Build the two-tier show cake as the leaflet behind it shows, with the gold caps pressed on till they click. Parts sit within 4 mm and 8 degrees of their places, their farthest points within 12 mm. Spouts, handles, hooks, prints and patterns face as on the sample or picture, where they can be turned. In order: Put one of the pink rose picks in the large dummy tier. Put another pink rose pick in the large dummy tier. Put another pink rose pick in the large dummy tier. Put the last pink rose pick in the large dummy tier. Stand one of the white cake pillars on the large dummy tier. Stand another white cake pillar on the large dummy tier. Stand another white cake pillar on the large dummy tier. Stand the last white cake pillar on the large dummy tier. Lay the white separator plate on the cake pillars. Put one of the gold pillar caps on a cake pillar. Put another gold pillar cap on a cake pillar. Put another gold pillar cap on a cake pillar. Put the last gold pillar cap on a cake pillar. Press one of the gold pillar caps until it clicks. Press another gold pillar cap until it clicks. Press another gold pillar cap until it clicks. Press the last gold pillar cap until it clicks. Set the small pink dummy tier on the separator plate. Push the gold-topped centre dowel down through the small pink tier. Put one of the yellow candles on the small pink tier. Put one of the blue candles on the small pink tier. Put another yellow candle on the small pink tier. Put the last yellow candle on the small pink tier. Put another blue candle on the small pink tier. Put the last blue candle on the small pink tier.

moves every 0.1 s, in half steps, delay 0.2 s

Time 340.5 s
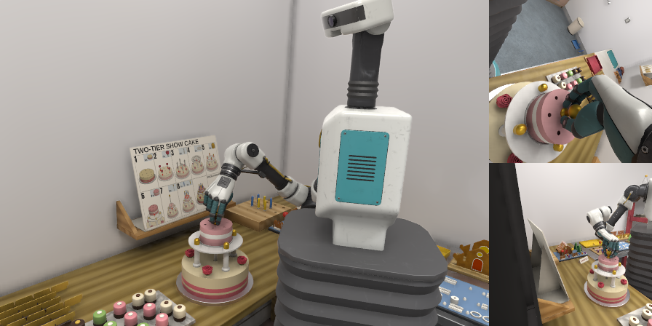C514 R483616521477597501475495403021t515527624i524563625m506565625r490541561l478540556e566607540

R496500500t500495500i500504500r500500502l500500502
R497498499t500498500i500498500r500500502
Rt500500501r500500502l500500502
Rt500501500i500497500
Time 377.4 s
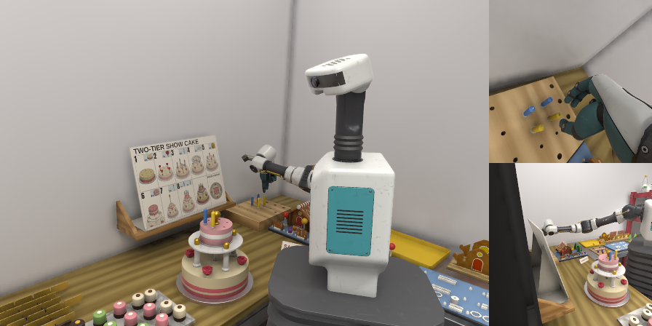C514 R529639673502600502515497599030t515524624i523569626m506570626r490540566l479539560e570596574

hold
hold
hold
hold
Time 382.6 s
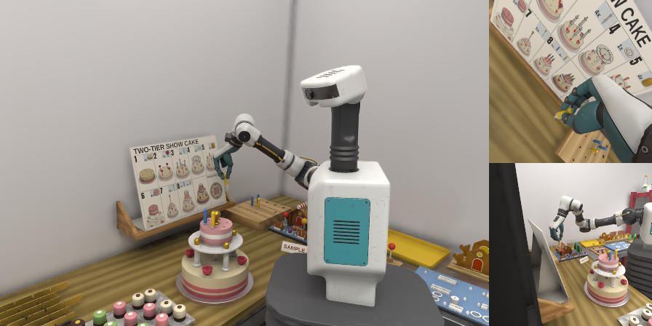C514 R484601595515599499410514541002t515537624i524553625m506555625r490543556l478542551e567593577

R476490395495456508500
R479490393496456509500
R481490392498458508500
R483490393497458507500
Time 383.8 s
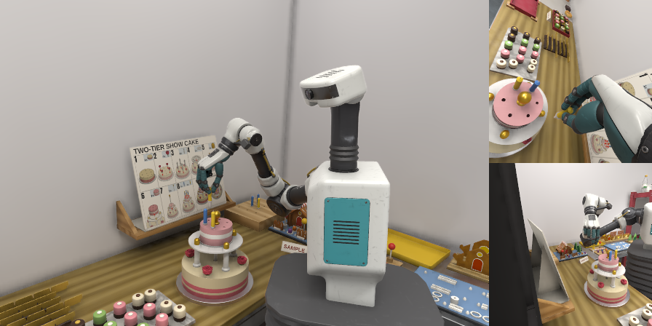C514 R476597536498600500410498456002t515537624i524553625m506555625r490543556l478542551e539615562

R502522457498484501500
hold
hold
hold
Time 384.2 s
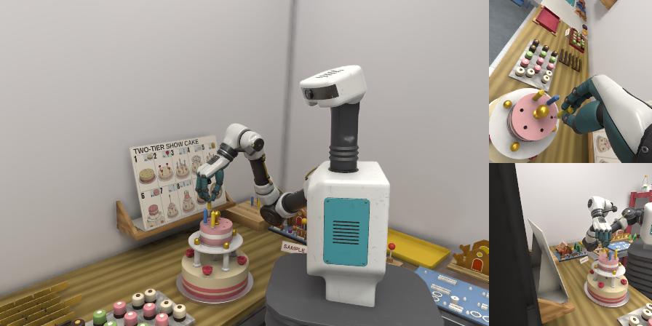C514 R477600527497600499417497445002t515537624i524553625m506555625r490543556l478542551e535619557

R497508495498500501500
R496512498496500500500
R498512497496500500500
hold
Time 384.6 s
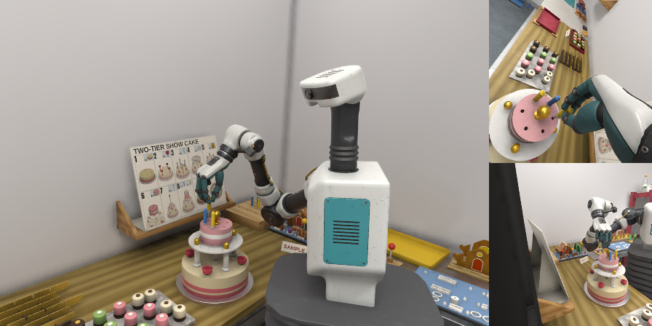C514 R476602528496600498417496445002t515537624i524553625m506555625r490543556l478542551e538620558

hold
hold
R496502493
R496504493
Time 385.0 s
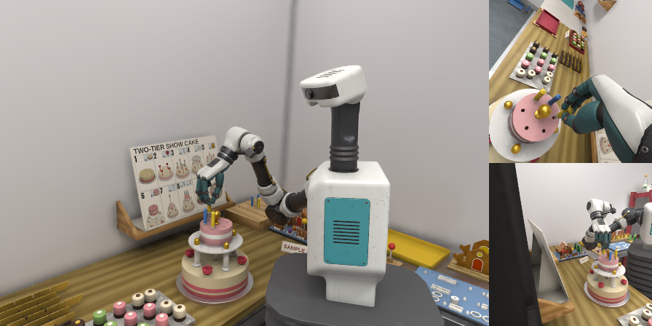C514 R476602528496600496417495445002t515537624i524553625m506555625r490543556l478542551e540620559

R496508493
R498514492
R498522492
R498528492
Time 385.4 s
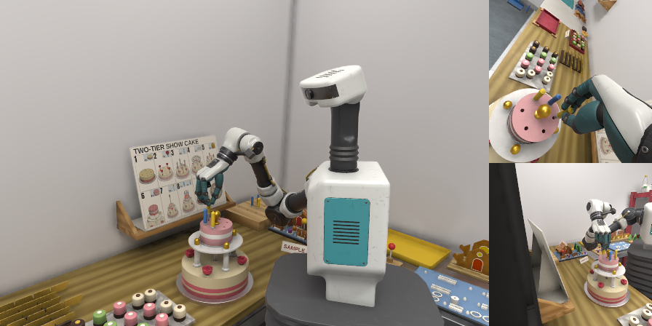C514 R476603528496600496417495445002t515537624i524553625m506555625r490543556l478542551e540620559

R499528494
R499524494t500510497i498495498m500492496
R499516494
hold
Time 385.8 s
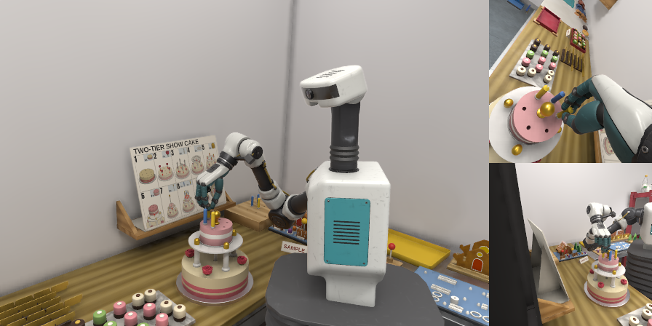C514 R476607528496600496417495445002t515537624i524553625m506555625r490543556l478542551e543622559

hold
R498502492t500508497i499496498m500494497
R498500492t500503499i500499499m500498499
Rt500499500i500501500m500501500
Rt500497500i500503500m500503500
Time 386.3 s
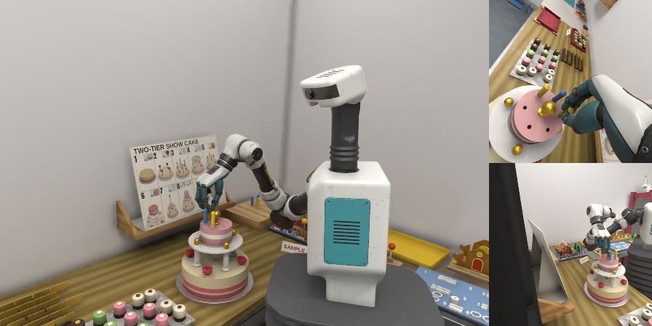C514 R476608528496600496417495445003t515536624i524553625m506555625r490543556l478542551e544623558

Rt500496500i500504500m500504500
hold
Rt500499500
Rt500501500i500504500m500503500r500498503l500499501
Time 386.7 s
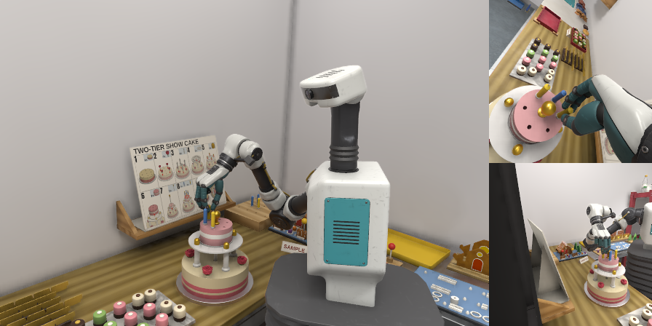C514 R476608528496600496417495445008t515533624i524556625m506557625r490543556l478542551e544623558

R497500495i500503501r500498506l500498505
Rt500500501i500503501r500499505l500498504
R495502496r500500503l501499506
Rr500500502
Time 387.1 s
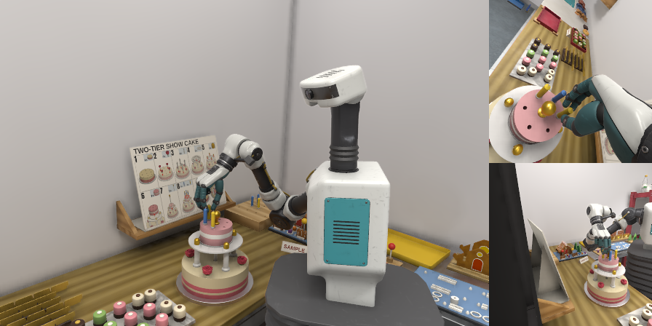C514 R476608528496600496417495445012t515533624i524560625m506561625r490541558l478541552e544623558

Rr500500502l501500504
Rr500500502l500500502
Rr500500502
R498488492t500492500i500508500m500508500r500500502l500500501
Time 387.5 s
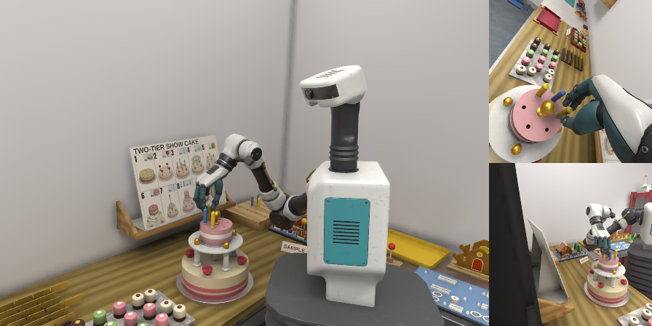C514 R476608528496600496417495445014t515532625i524561626m506561625r490541563l479539558e544623558

R500466493r500500502
R500454507501506497500
R499458533502516492500r500499501
R499474559502528487500
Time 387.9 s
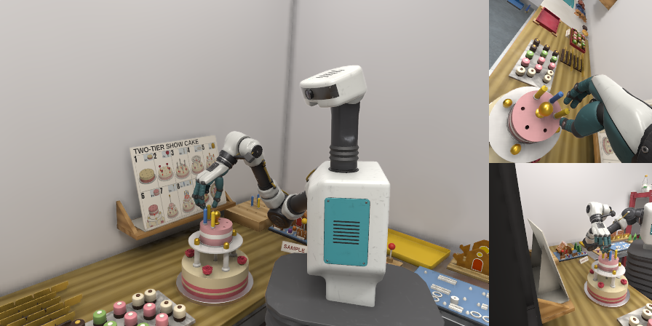C514 R476603529496600497416495446028t515525625i524568626m506569625r490541565l478539560e541620560

R501492574502534485500
R505506581503538482500
R506512583503538482500
R508512582503538482500
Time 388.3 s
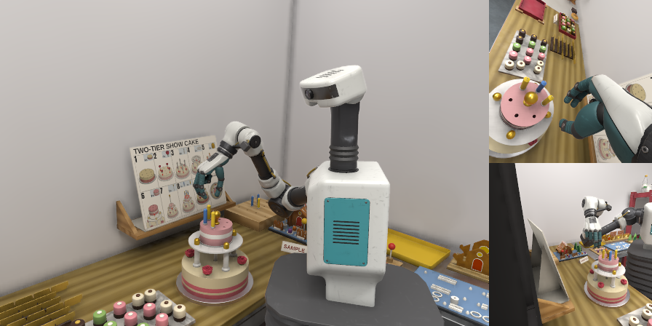C514 R476600540504600497408502461030t515524625i524569626m506569625r490540566l478539560e543614564

R508512582502538485500
R511512583503538486500
R514512583503540486500
R518512583503540486500
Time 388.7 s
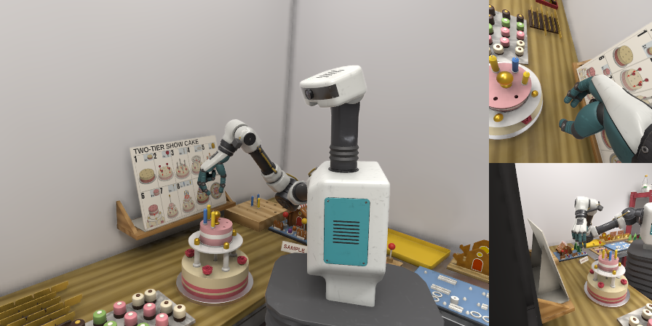C514 R478603559515599496402515488030t515524625i524569626m506569625r490540566l478539560e551608570

R520512582501540486500
R523510582502538487500
R524510581502538487500
R528510579502540487500
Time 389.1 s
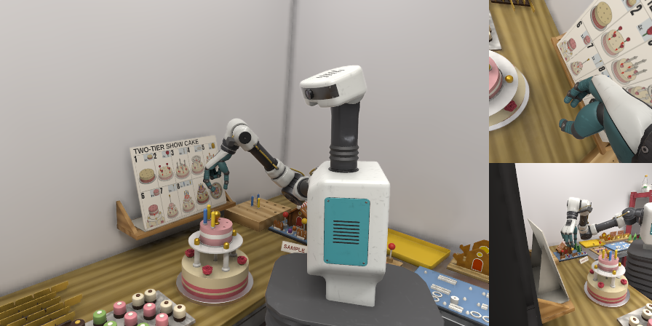C514 R481605573522597492403522511030t515524625i524569626m506569625r490540566l478539560e555604572

R531512577500540488500
R534512578501540490500
R538512577501540490500
R541512574501540490500
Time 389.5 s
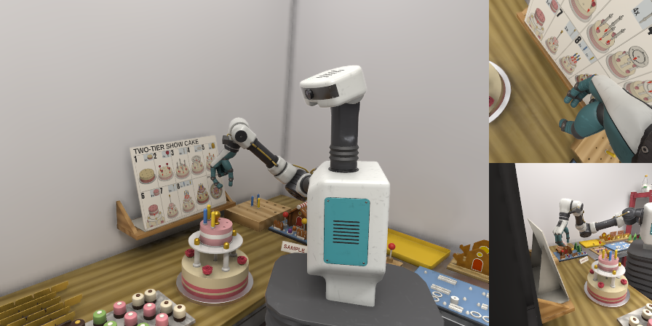C514 R487607591527595485413531538030t515524625i524569626m506569625r490540566l478539560e560600575

R544514572501540490500
R546516571502542492500
R547518569502542492500
R551518567503542493500
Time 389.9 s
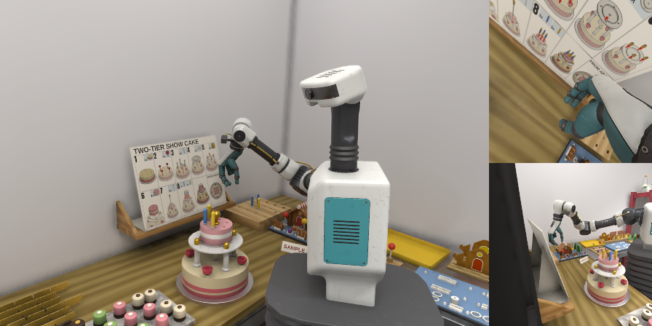C514 R493610606528593478428536559030t515524625i524569626m506569625r490540566l478539560e564597576

R553520566503540493500
R556522564503542493500
R557524561503540493500
R560526559504542495500
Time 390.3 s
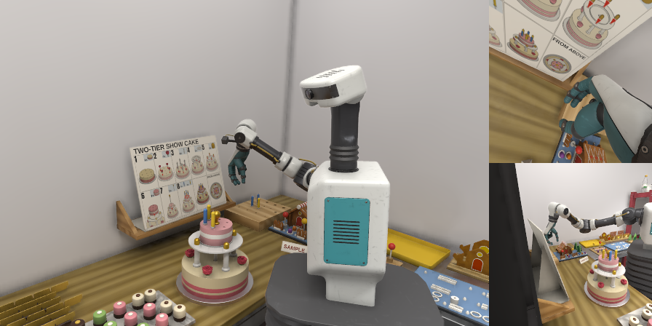C514 R500613618526592472445538575030t515524625i524569626m506569625r490540566l478539560e566594577

R561528557505542497500
R562530556507542496500
R564534555509540495500
R563536553510540496500
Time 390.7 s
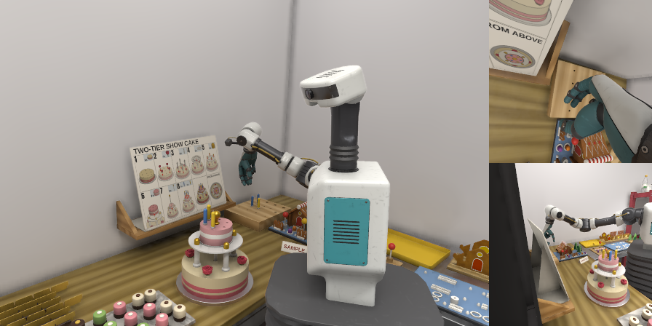C514 R509617630521592467469538587030t515524625i524569626m506569625r490540566l478539560e568593577

R562540551513540499500
R562540551518538498500
R563542553522538501500
R556542553525534503500
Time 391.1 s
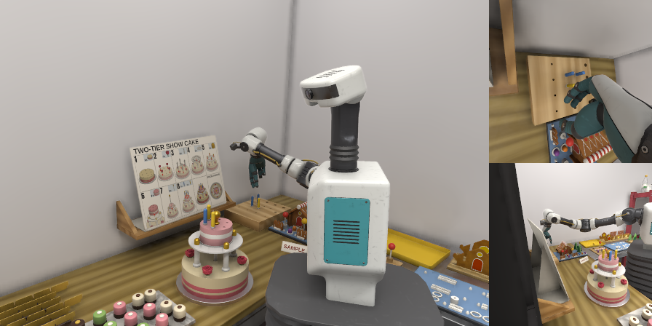C514 R518624643515593468494533594030t515524625i524569626m506569625r490540566l478539560e569593577

R549544552531528504500
R531542547535520507500
R514540538539510509500
R501538525535502511500
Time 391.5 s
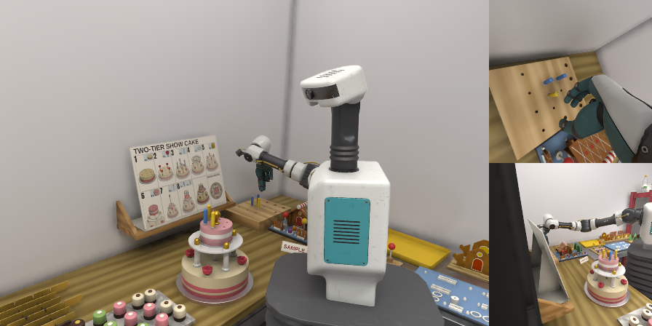C514 R525633656509598481513518597030t515524625i524569626m506569625r490540566l478539560e571595577

R497536511525498510500
R502526499514498508500
R506514491508498505500
hold
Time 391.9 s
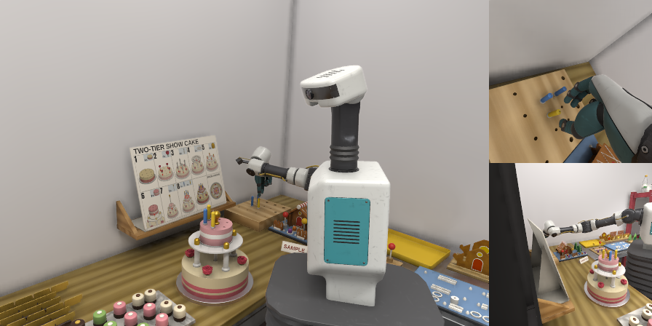C514 R522641664502600499514500599030t515524625i524569626m506569625r490540566l478539560e575598575

hold
hold
hold
hold
R517494485
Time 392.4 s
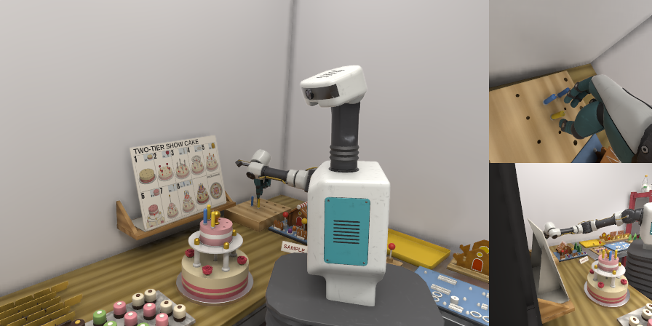C514 R522642664502600501513499599030t515524625i524569626m506569625r490540566l478539560e575599575

hold
R518492487
hold
hold
hold
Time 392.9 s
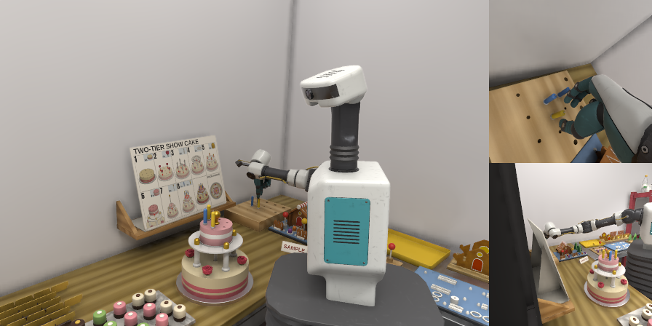C514 R522642664502600501513499599030t515524625i524569626m506569625r490540566l478539560e576598575

R516514488t500507500i500494500m500495500
R516530488
R515538486t500507500i500494500m500495500
R514524489t500506500i500494500m500495500
R514510489t500506500i500494500m500495500
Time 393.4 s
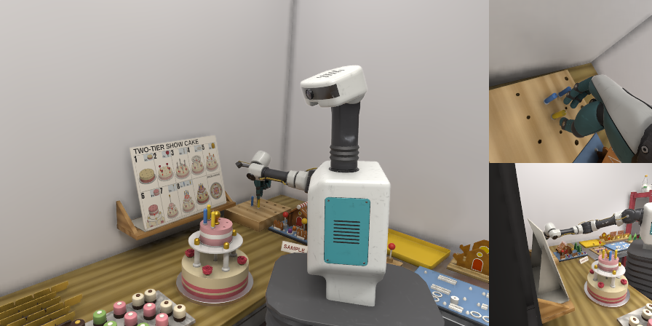C514 R522646664502600501513499599020t515530625i524564626m506565625r490540566l478539560e575601574

Rt500506500i500494500m500495500
Rt500506500i499493500m500495500
Rt500506500i500493500m500495500
Rt500502499i500496499m500499499
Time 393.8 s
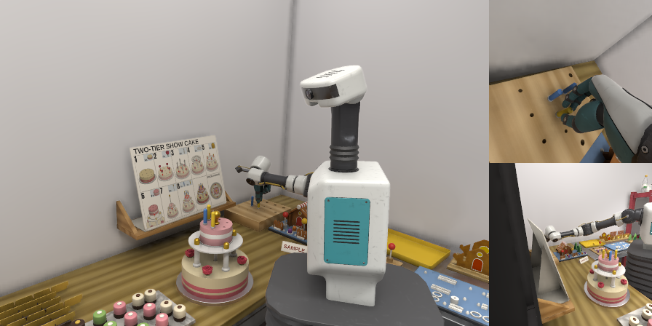C514 R522649664502600501513499599007t515536625i524557626m506560626r490540566l478539560e574603574

Rt500507497i499497498m500497498l501500499
Rt501512495i498496497m500495497r500500497l501500497
Rt502515494i498495497m500494497
Rt502514495m499493497r500500497
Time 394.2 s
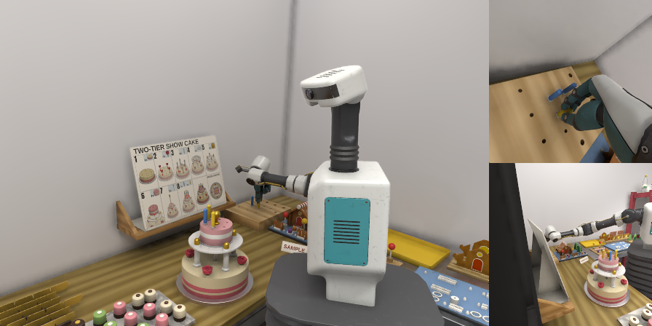C514 R522649664502600501513499599004t515537625i524554626m506559625r490540566l478539560e574603574

R516484488t502513496r500500497l501500498
R516466488l501500498
R521450485499500498500t501512496r500500497l500500498
R529444478491500494500r500500497l500500498
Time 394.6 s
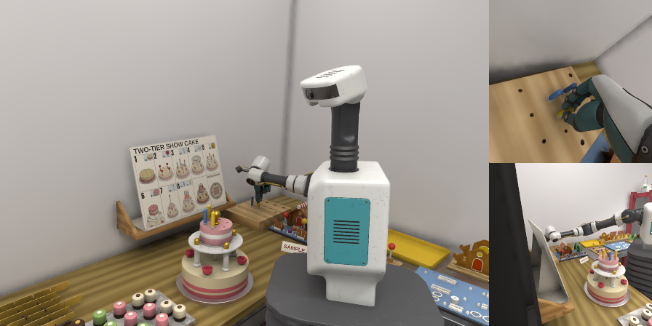C514 R522648664502600501513499599002t515540624i524554625m506559625r490540562l479539556e575601574

R536458464484498489500
R540478450475492482500t501511496r500501497l500501498
R536494440470486481500
R528502431466482483500
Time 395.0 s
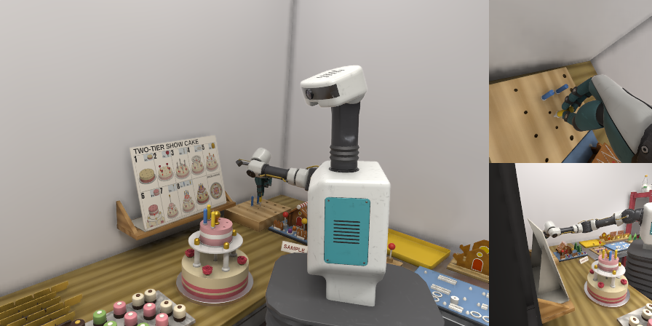C514 R524640661507600494512506599001t515540624i524554625m505559625r490540559l479539554e576595576

R517500428468478487500r500501499l500501498
R509498426470474490500
R503492428471472492500
R496490429474470495500m500492497r499502499l500501500
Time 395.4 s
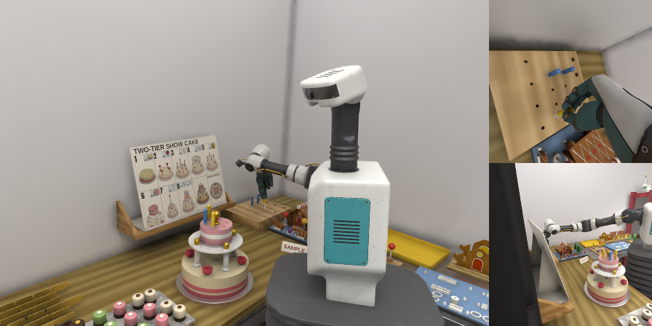C514 R527641652519595477503523597001t515540624i524554625m505559625r490541557l478541552e575595576

R491488428475468497500
R487486428477466500500
R483482431478464502500
R481480432480464505500
